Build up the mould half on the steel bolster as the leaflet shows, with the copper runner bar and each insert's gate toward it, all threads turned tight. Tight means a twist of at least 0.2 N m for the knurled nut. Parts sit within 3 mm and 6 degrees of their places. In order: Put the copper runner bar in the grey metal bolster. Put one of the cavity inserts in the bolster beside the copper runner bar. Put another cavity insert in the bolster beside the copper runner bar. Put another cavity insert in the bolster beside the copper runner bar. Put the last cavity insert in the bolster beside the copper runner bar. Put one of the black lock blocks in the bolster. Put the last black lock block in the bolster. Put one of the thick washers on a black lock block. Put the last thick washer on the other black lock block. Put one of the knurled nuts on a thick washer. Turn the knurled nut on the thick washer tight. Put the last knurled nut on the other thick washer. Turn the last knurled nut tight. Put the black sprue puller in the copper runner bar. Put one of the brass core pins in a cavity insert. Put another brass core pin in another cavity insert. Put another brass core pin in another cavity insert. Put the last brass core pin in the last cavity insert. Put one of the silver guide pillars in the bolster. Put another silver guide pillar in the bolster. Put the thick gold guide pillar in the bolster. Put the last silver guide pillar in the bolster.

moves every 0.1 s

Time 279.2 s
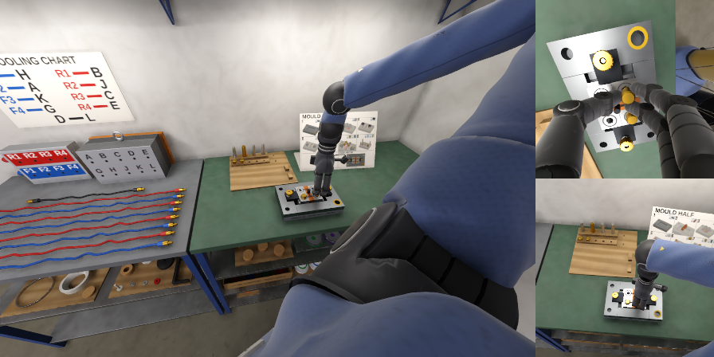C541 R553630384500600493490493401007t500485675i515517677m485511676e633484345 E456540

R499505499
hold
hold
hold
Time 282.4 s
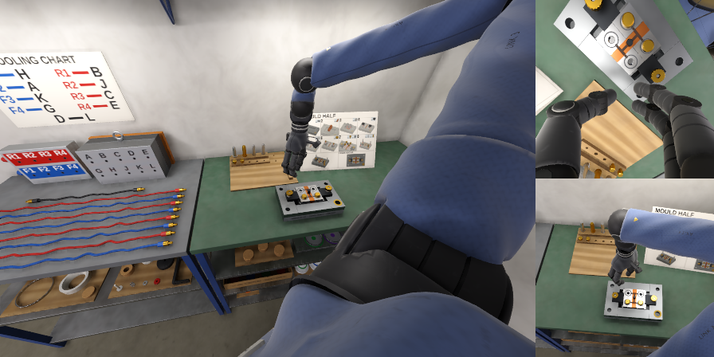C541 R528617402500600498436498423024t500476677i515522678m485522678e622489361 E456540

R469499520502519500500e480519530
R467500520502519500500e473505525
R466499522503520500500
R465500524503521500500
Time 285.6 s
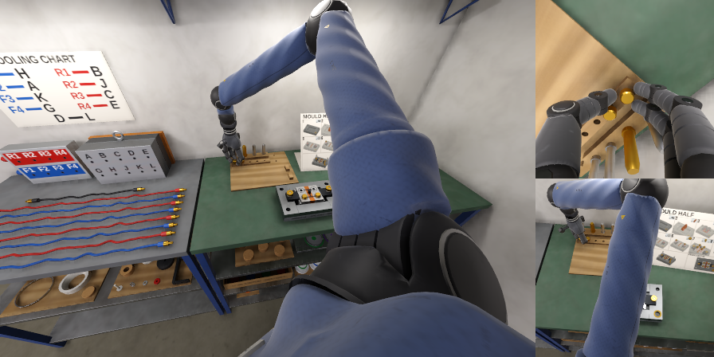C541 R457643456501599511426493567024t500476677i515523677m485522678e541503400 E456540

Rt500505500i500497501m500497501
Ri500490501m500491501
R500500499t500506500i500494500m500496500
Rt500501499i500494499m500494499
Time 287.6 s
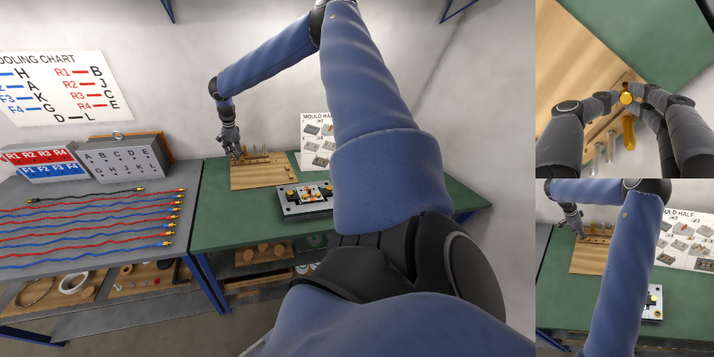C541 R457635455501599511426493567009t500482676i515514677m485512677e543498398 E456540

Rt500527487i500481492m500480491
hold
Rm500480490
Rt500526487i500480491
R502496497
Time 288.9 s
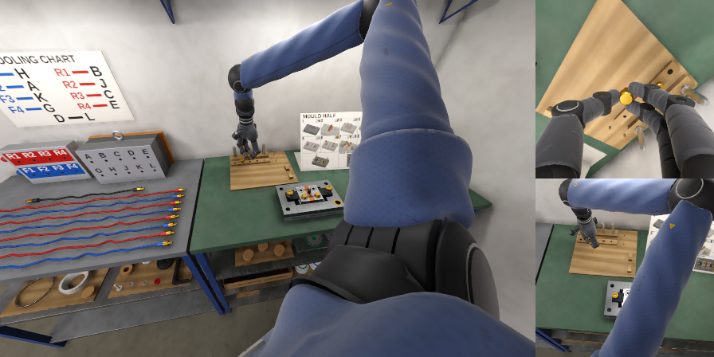C541 R481624439501600509429494570008t500483676i515514677m485512677e573494391 E456540

R544491469498502499500
R545491469498502498500
R545492469497502498500
R545493469497502498500e549520487
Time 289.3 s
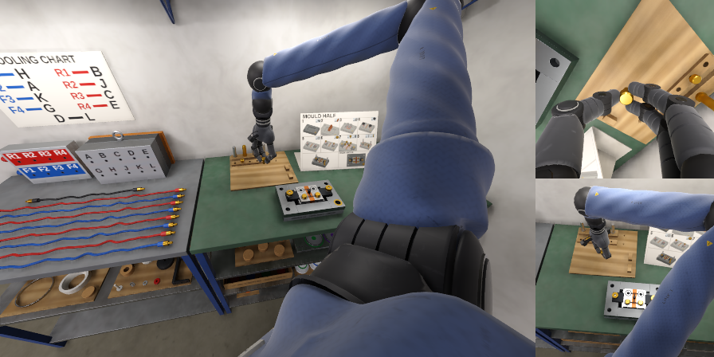C541 R500621427502600507431496572008t500483676i515514677m485512677e595498385 E456540

R545494469498502499500
R544496470498502499500
R539497473498502498500
R535497475498502498500
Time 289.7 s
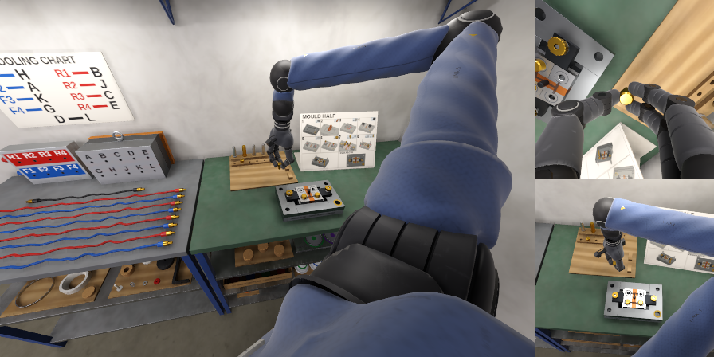C541 R518620415502600505433497574008t500483676i515514677m485512677e616511378 E456540

R529497479498502498500
R524498483e521516489
R520499486499501498500e515501488
R519498486499501498500e515496486
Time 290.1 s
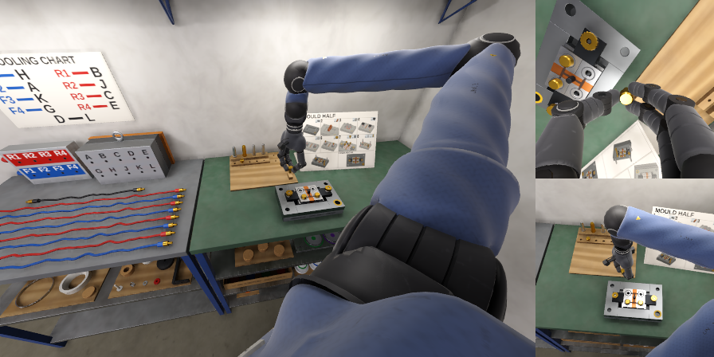C541 R528620407503600503434499575008t500483676i515514677m485512677e627518372 E456540

R519498485e515498485
R520498486499501499500e514495484
R520499486e514487481
R519500486499501499500e512480480
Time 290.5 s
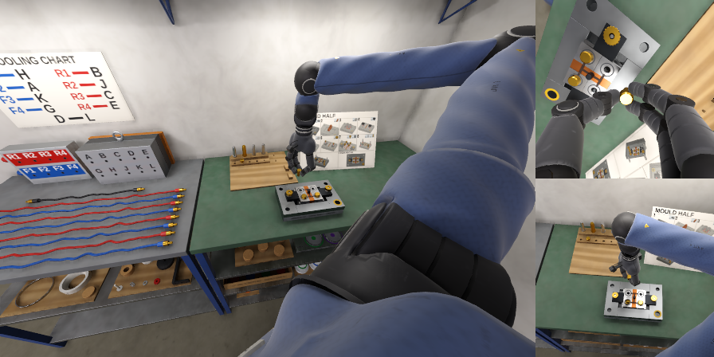C541 R536619403504600503435500576008t500483676i515514677m485512677e634514365 E456540

R520500485e510474477
R523503483499501499500e507462472
R528509480499502500500e502447464
R526514482499502500500e498455471
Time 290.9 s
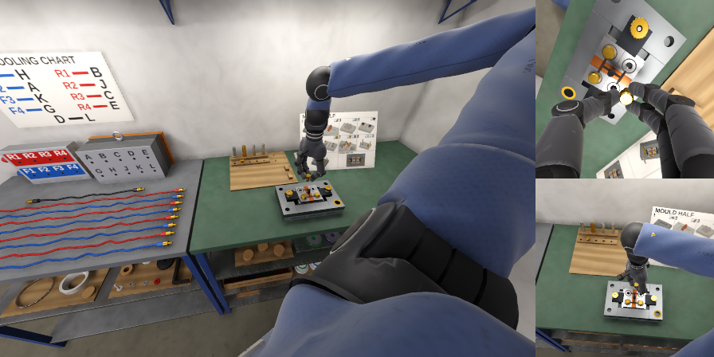C541 R547622395505600501437502577008t500483676i515514677m485512677e635498354 E456540

R515516489e499483488
R505514496t500525488m500479490e500503501
Rt500523490i500481492m500480491
R500500499t500518493i500486494m500485493
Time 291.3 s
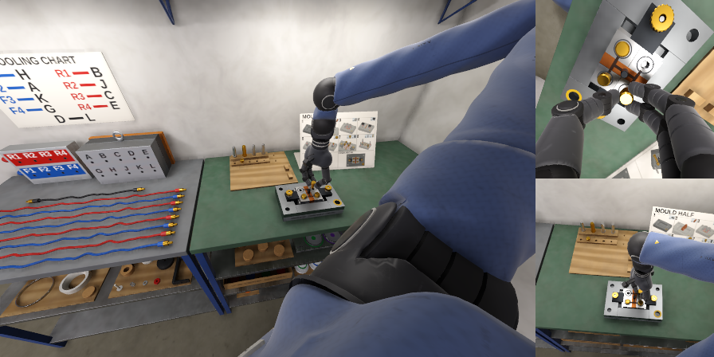C541 R551628393505600500437503578008t500482676i515514677m485512677e635494351 E456540

Rt500517493
hold
hold
R501501500
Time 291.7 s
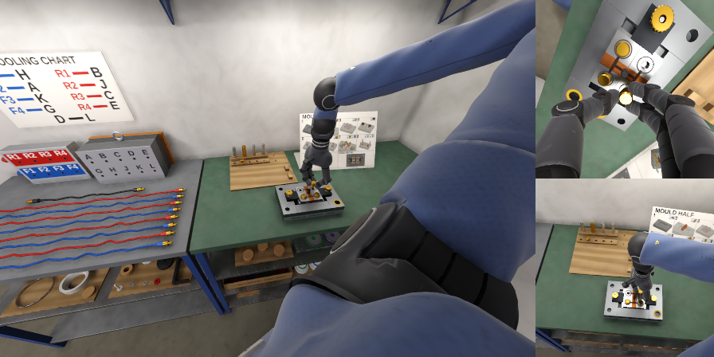C541 R551628393505600501437502578009t500482676i515514677m485512677e635494351 E456540

R502504501
R502505501
R502504501
R501504500
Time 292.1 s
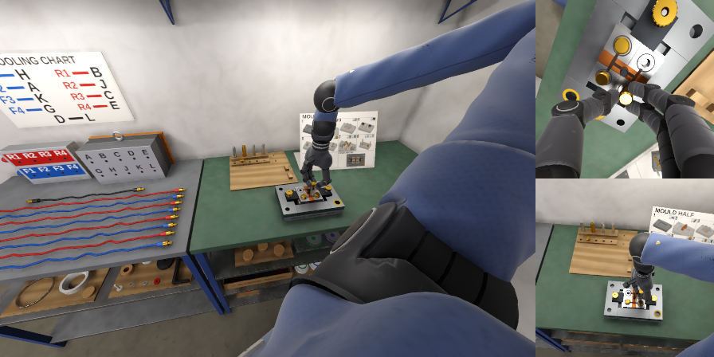C541 R552630394505600500437503578009t500482676i515514677m485512677e635495352 E456540

R500504498501499501500t500519492i500486494m500484493
Rt500522490i500484493m500482491
R500503499500500500500t500525488i500482492m500481490
Rt500526487i500481492m500480490
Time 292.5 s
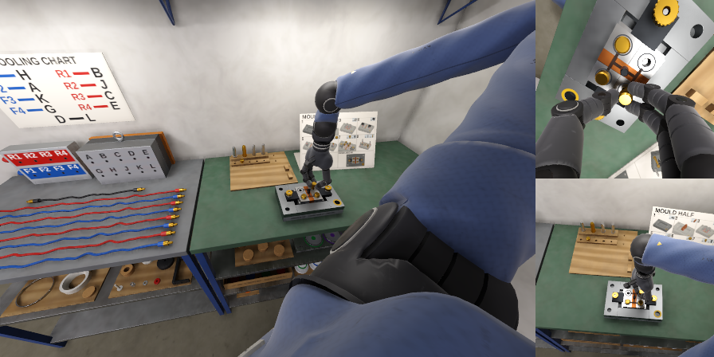C541 R552631394504600501437502577008t500482676i515513676m485511676e636495352 E456540

hold
R499502498
R499499498
R499495498
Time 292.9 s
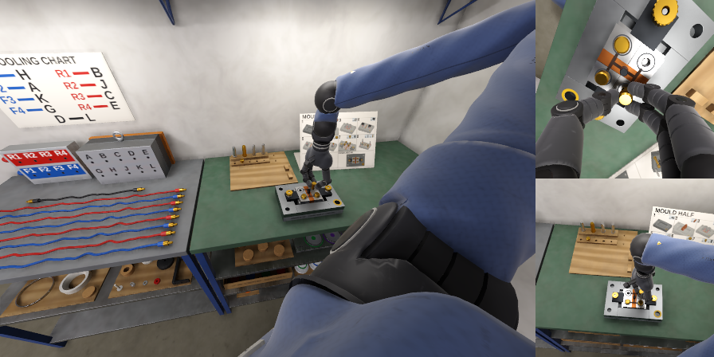C541 R552630394504600501437502578008t500482676i515513676m485511676e636495352 E456540

R498493497
R497491496t500524489i500483493m500481491
R498493496t500518493i500487495m500485494
hold
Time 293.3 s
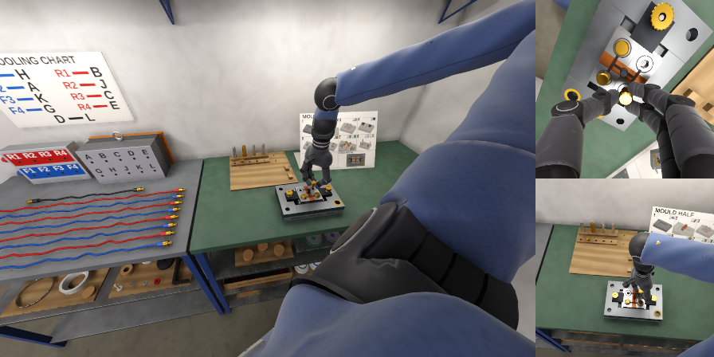C541 R551628393504600501437502578009t500482676i515514677m485512676e636494351 E456540

hold
Rm500485493
hold
R500501500501500500500
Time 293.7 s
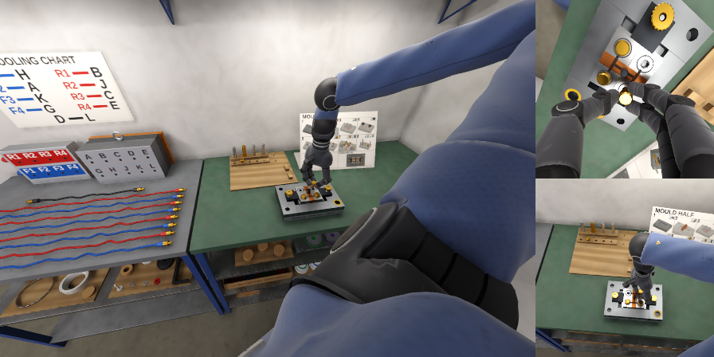C541 R551628393504600501437502578009t500482677i515514677m485512677e635494351 E456540

R501503500502500499500
R502505500
R502505501
R501504500
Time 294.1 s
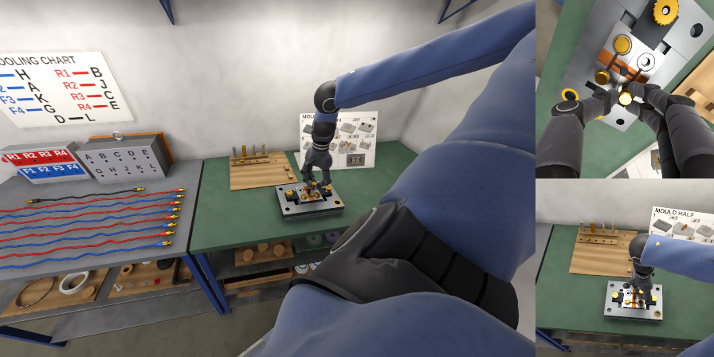C541 R552630394505600502437501578009t500481677i515514677m485512677e635495352 E456540

R500504499t500520492i500486495m500484493
R500504499t500523490i500484494m500482492
Rt500518492i500487495m500485493
hold
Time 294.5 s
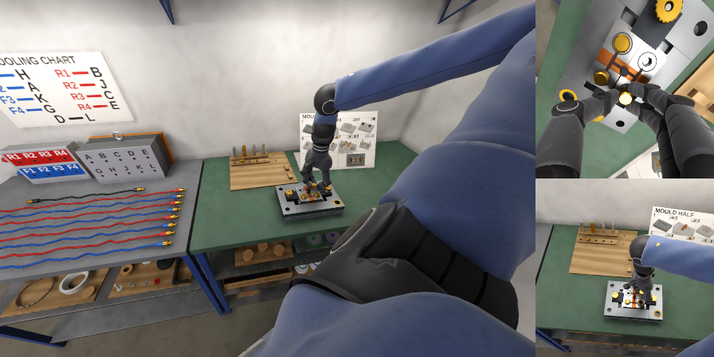C541 R552632394505600502437502578009t500482677i515514677m485512677e635496352 E456540

Rt500520491i500486494m500484492
Rt500518493i500487495m500485493
R499500499
R500503499
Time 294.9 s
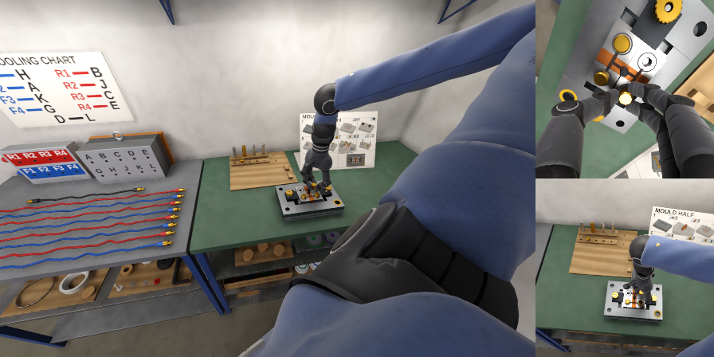C541 R552632394505600502437501578009t500481677i515514677m485512677e635496353 E456540

R500502499
hold
Rt500518492
Rt500521491i500485494m500483492
Rt500517493i500488495m500486494
Rt500506498i500496498m500495498
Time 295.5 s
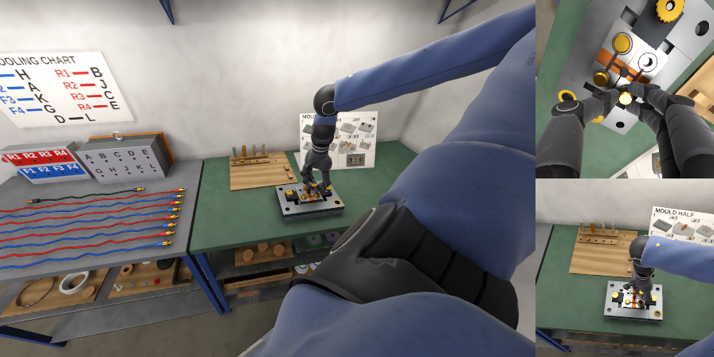C541 R552633394505600502437502578009t500482677i515514677m485512677e635497353 E456540

Rt500499500i500501500m500501500
Rt500498500i500502500m500502500
Rt500496500i500503500m500503500
Rt500496500i500503500m500503500
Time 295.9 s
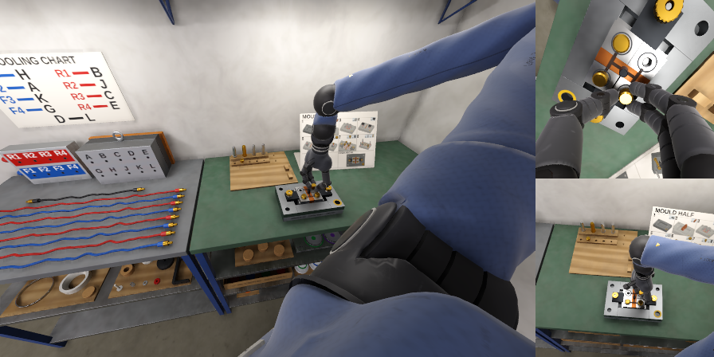C541 R552633394505600502437501578013t500480677i515516677m485514677e635497353 E456540

Rt500496500i500503500
Rt500496500i500503500m500502499
Rt500497500i500503500
hold
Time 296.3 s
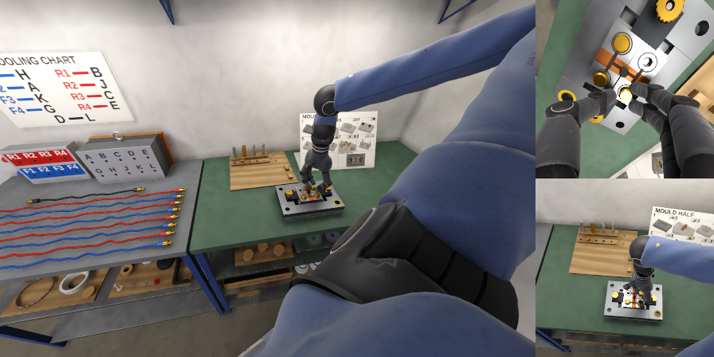C541 R552633394505600502437501578020t500476676i515519677m485517676e636497353 E456540

Rt500498501
hold
Rt500499501i500501501m500500501
R500498499i500500501
R500490499i500499500
R499480499500499500500t500501500m500499500
R494469502500494501500t500502500i500499500m500502500
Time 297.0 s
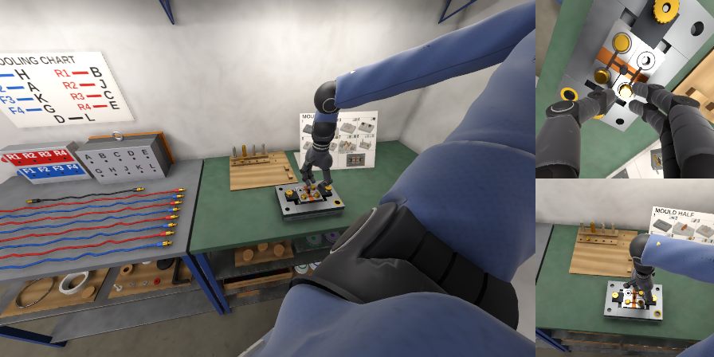C541 R552629394505600502437501577021t500475677i515520677m485517677e635494351 E456540

R487465508500487501500t500501500i500502501m500504501
R476471517499481501500m500505501e487493510
R465481525498478501500i500503501
R462491527498478501500e480514533
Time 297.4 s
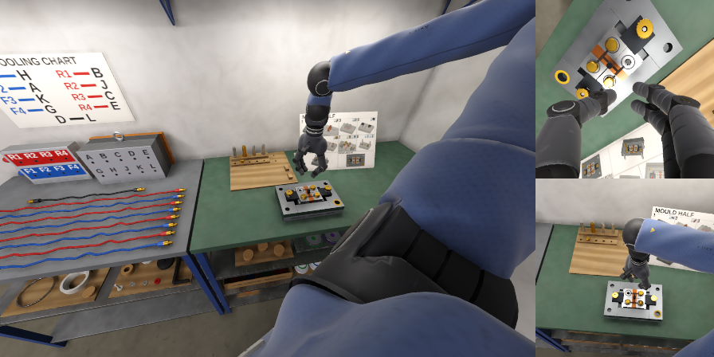C541 R542618402503600502419501559023t500476677i515521678m485521678e630491355 E456540

R465497526499480502500
R467498524500481502500m500501500
R468498522501482502500
R467498521501482502500
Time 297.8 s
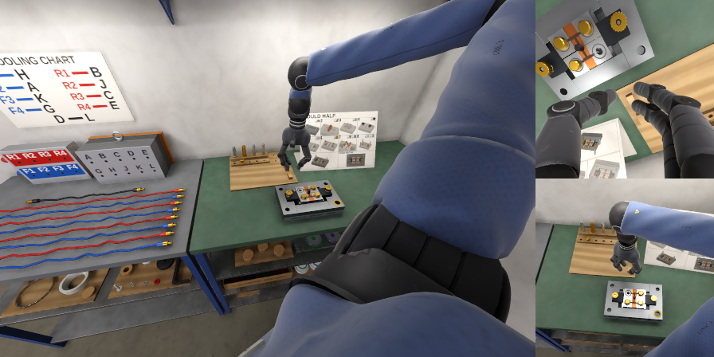C541 R528617412501600501406500534024t500476677i515522678m485522678e619492366 E456540

R466499523500481502500
R464500527500479503500
R462502529501478503500
R460503530501476503500
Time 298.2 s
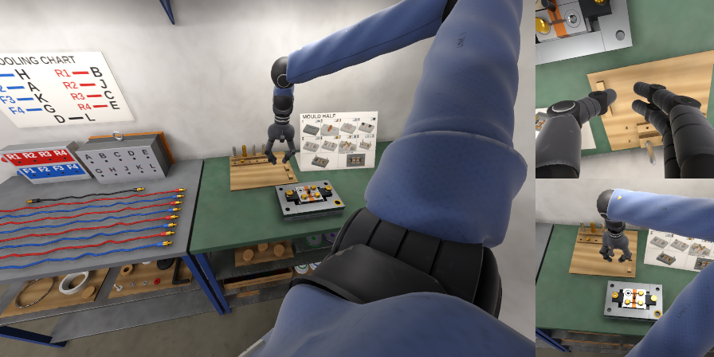C541 R513618424498600500400498504024t500476677i515522678m485523678e603488375 E456540

R458503531501475503500
R457503531502475503500
R457505532502475504500
R457506532502475504500e457505519
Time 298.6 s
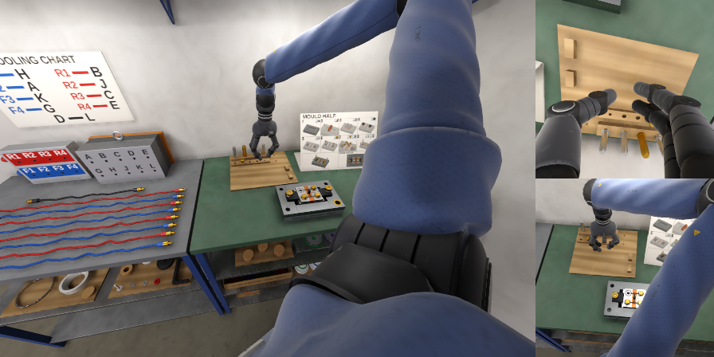C541 R495621437495600499406495467024t500476677i515522678m485523678e582484383 E456540

R458507532502475504500e456507518
R457509532503475504500e453507517
R458511531503475503500e453509516
R461516529503475503500e454513516
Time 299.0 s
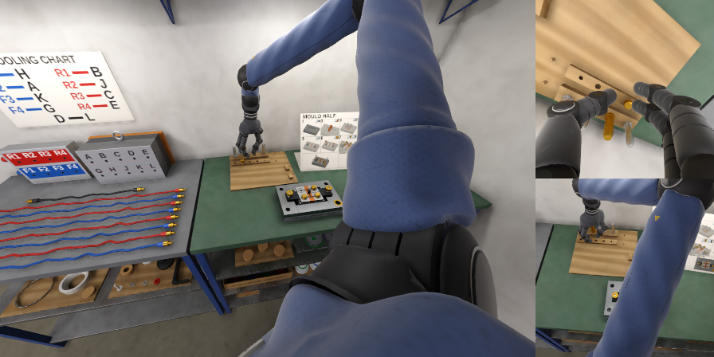C541 R476626451492600498424493435024t500476677i515522678m485523678e561486390 E456540

R467521525503478503500e460516514
R480522515503485503500e475516511
R492518506502491502500
R500508501
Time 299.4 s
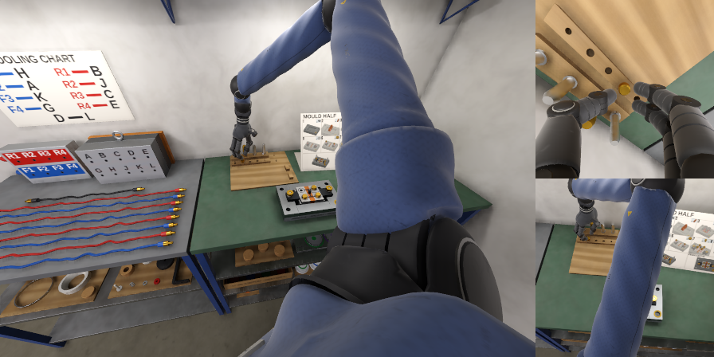C541 R467635458490599498442492419024t500476677i515522678m485523678e549491394 E456540

hold
R500497499
hold
hold
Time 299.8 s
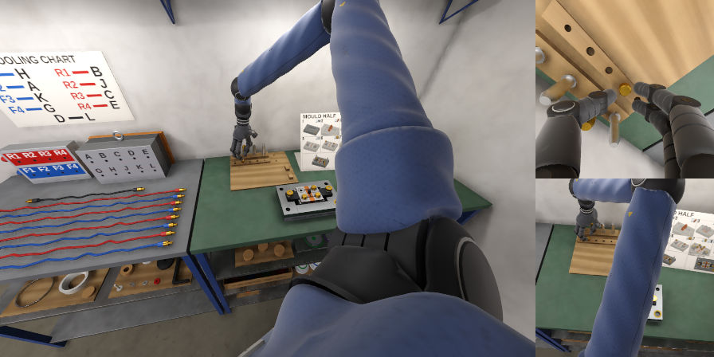C541 R467636459489599498443493418024t500476677i515522678m485523678e549491394 E456540

R500507500501500501500
R500516500
R500518500501501500500
R499514500
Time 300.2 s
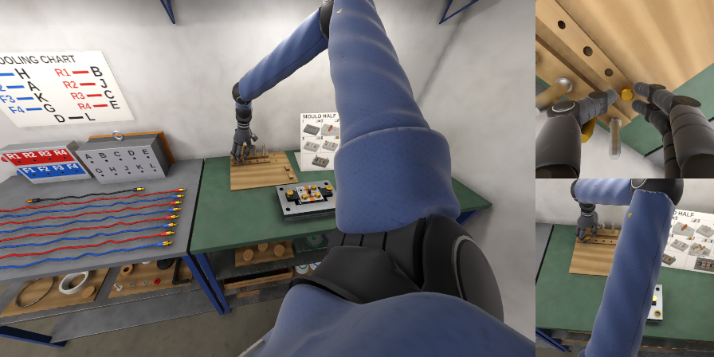C541 R467641459489599499443493418024t500476677i515522678m485523678e548494396 E456540

R499507498
hold
hold
Rt500506499i500495500m500496500
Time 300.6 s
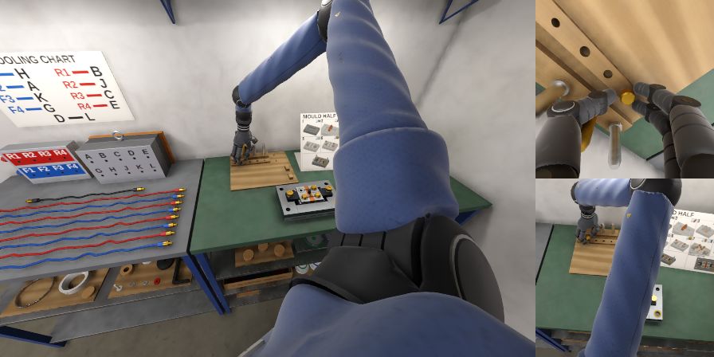C541 R467643459489599500442493419024t500476677i515522678m485522678e548495396 E456540

hold
Ri500494500m500495500
Rt500505500i500499500m500495500
Rt500501500m500495500
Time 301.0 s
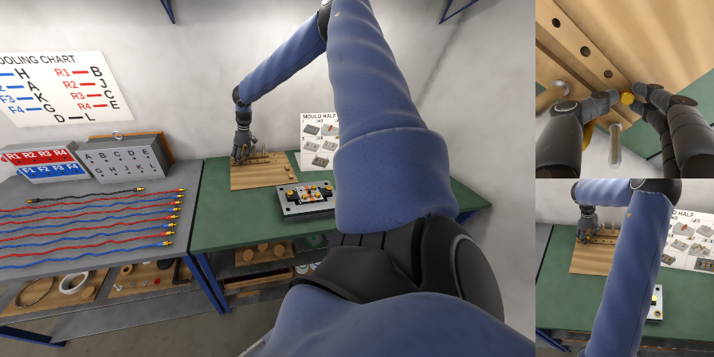C541 R467643459489599500442493419017t500480677i515520679m485518678e548495396 E456540

Rm500495500
Rt500510496i500490496m500494497
Rt500520491i500482493m500487494
R500498498t500529485i500475489m500482490
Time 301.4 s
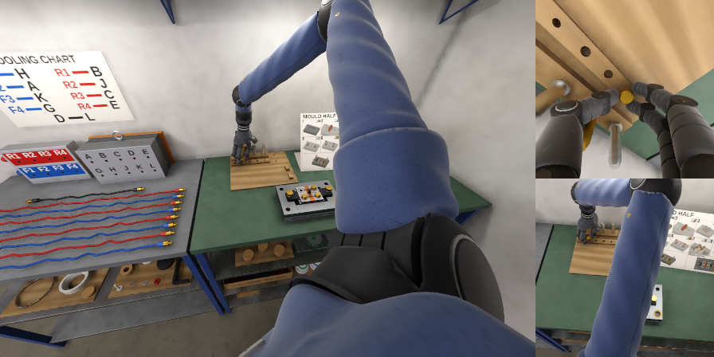C541 R467643459489599500442494419013t500480677i515520679m485511676e548495396 E456540

R500494498m500485493
R500489498t500528486
R500483498m500494498
R499477498
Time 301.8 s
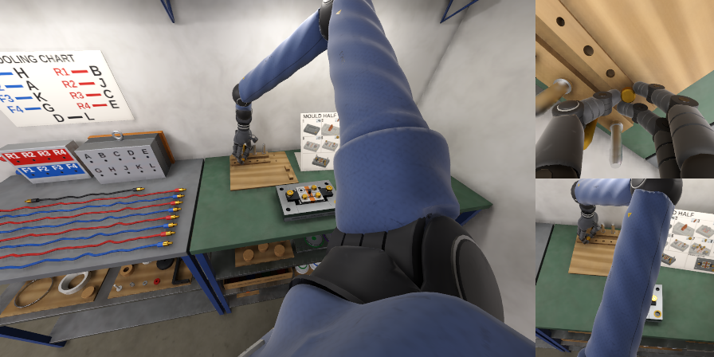C541 R467642459489599499443493418004t500484676i515522680m485498670e549494395 E456540

R499476497
R499476497
R500483499t500522489i500471489m500498500
hold
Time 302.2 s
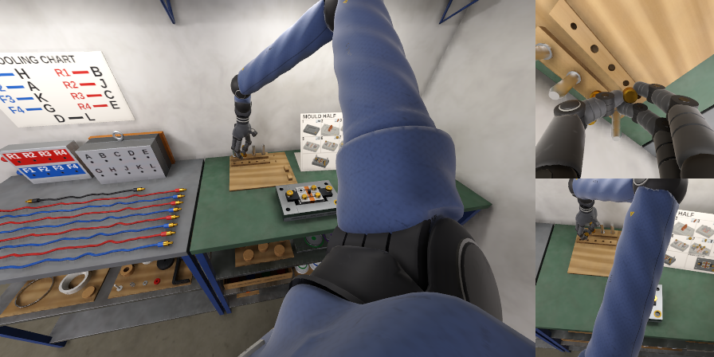C541 R466633459489599500443494418000t500488674i515522680m485499670e550490394 E456540

R500504500
R500503499
Rt500519491m500498500
Rt500517492i500472489m500499500
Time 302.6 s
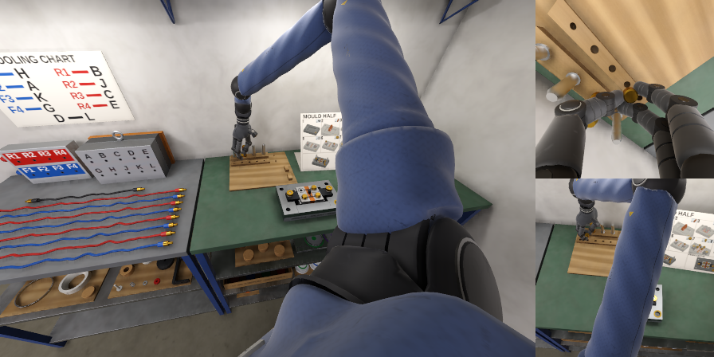C541 R467635459489599500442493419000t500488674i515522680m485499671e550491394 E456540

Rt500516493i500474490m500500501
Rt500515493i500475490m500501501
Rt500513494i500476490m500502501
Rt500512495i500477492m500503502
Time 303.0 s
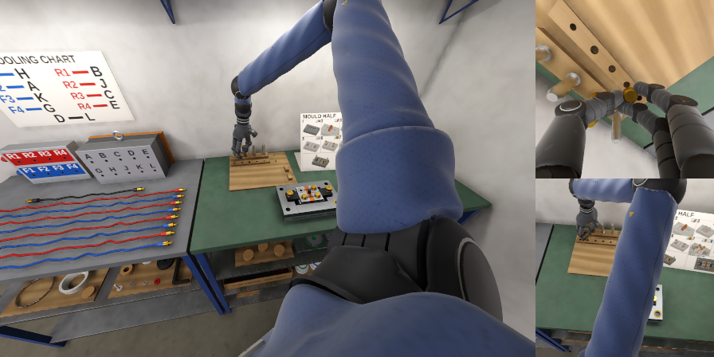C541 R467635459489599500442493419001t500488675i515522680m485499672e549491394 E456540

Rt500511495i500478492m500504502
R502494496t500510496i500479492m500504502
R508487491499501500500m500504502
R518482483498503500500t500509496i500480492
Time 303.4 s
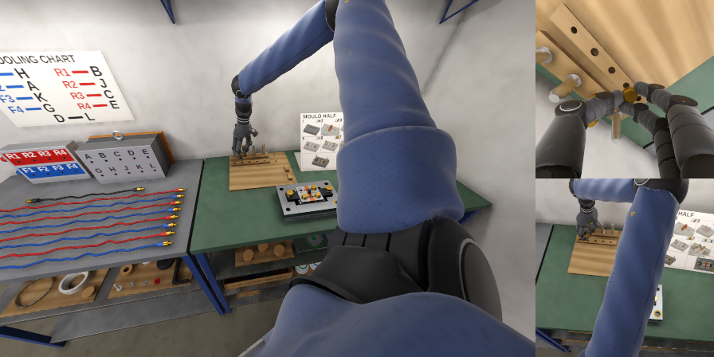C541 R468633458489599499442493419002t500487675i515522681m485501672e552489393 E456540

R529480473498505499500
R538482465497506498500i500480493
R541484462497506498500
R542487462496506498500
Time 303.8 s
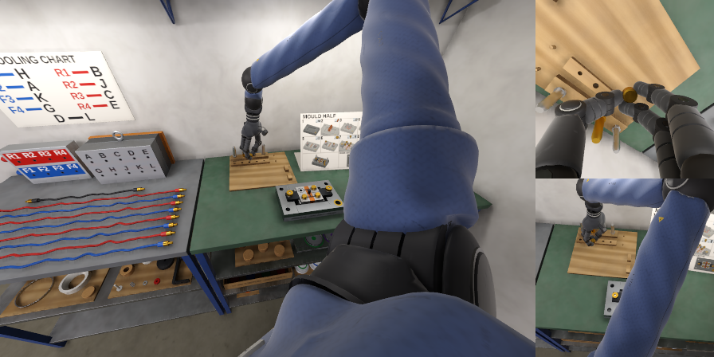C541 R480626447490599497436491423002t500487675i515522680m485501673e569484387 E456540

R542489461496506498500
R542490462496507497500
R542490461496506497500
R542491461496506497500
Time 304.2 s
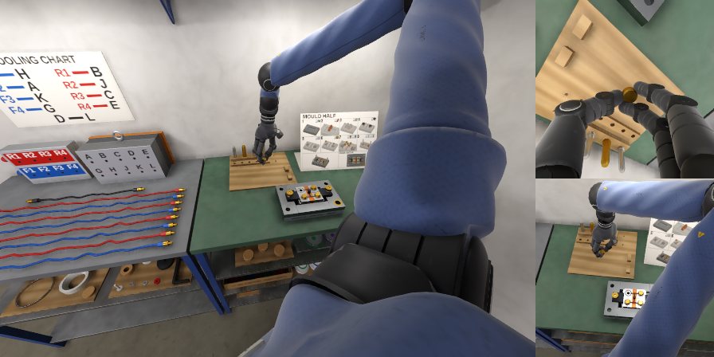C541 R500622429491599494429489431002t500487675i515522681m485501673e589484379 E456540

R543493460496506497500t500508497
R543495461496506497500
R542496462496506497500e533498478
R541498462496506497500i500481493e522485474
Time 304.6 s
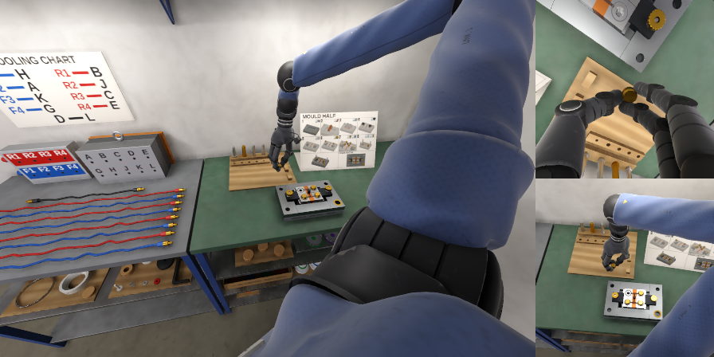C541 R515620415493599490423488437003t500487675i515522680m485501673e608485369 E456540

R540499462496506496500t500508497m500503502e522487474
R540501463497506497500t500507497i500482493m500504502e527497475
R538507466497506497500
R533513471497505497500
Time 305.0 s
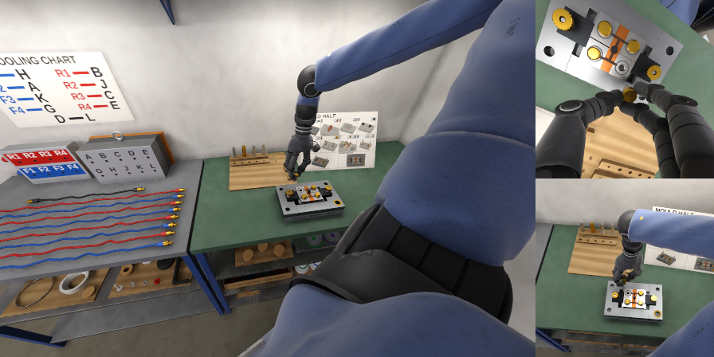C541 R534622398495599486417489446003t500487675i515522680m485502673e620482358 E456540

R520519482497503498500t500507497m500503501e517521500
R508518492i500483494e510523508
R502511498499501499500t500506498i500484494m500503501e503514508
Rt500505498m500504501
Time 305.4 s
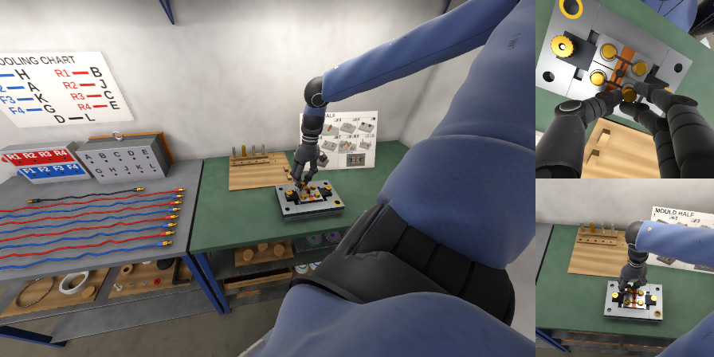C541 R539629394496599484415488448004t500486675i515522680m485503673e624488358 E456540

hold
Ri500485495
R499498498501500499500t500506497m500502501
R498498498502500497500t500508497i500484494m500501501
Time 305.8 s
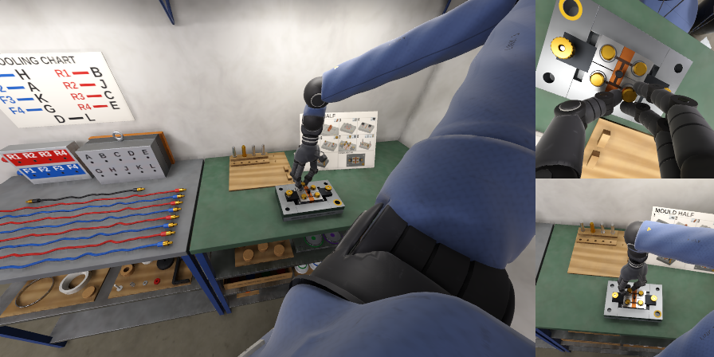C541 R539629394497599484415489449005t500486676i515522680m485504673e624488359 E456540

R496499498502499497500i500483494
R496502499501499498500t500509497m500500501
R498504499
R499504499t500508497m500501500
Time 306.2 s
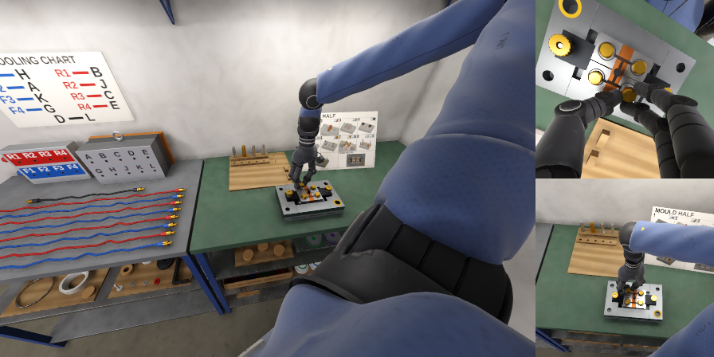C541 R538630394500599486415493448004t500486676i515522680m485503674e622488361 E456540

R500503498
R500501498
hold
Rt500509496i500482494m500499500
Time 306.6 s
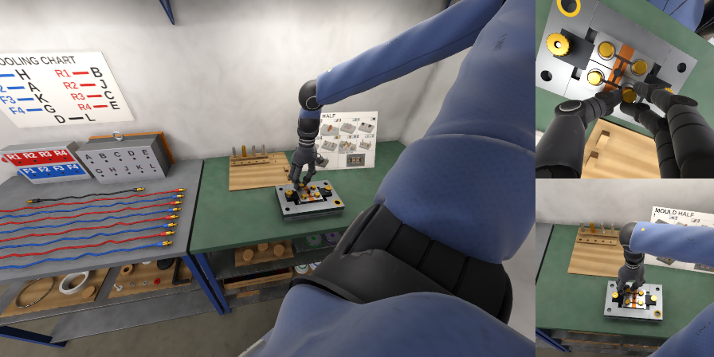C541 R538631394500599486415493448004t500486676i515522680m485503673e621489362 E456540

Rt500511495i500481493
R500500498m500498499
R500497498
R500495498502500499500t500512495i500480493m500498499
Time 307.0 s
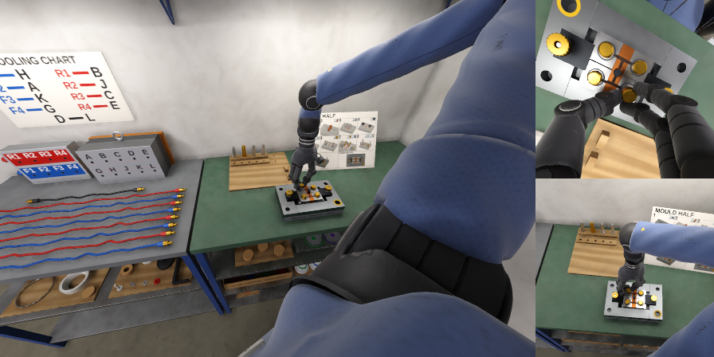C541 R538631394500599486415493448004t500486675i515522680m485503673e621489361 E456540

R499495497505500498500t500511495
R498496497507500496500t500507497i500484494m500501501
R498497497506500496500
R499497498505500497500
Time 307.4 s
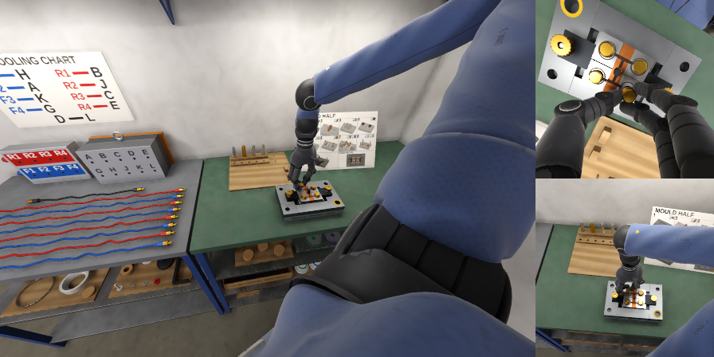C541 R538630393505600493415500448004t500486676i515522680m485503673e619486362 E456540

Rt500508497
hold
hold
hold
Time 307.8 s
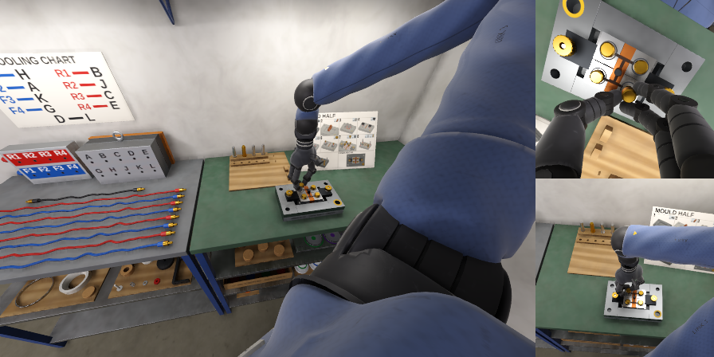C541 R538629393506600496415503448004t500486676i515522680m485503673e618485362 E456540

R500500499500500501500
R500502499499500503500
R500503499
R500503499
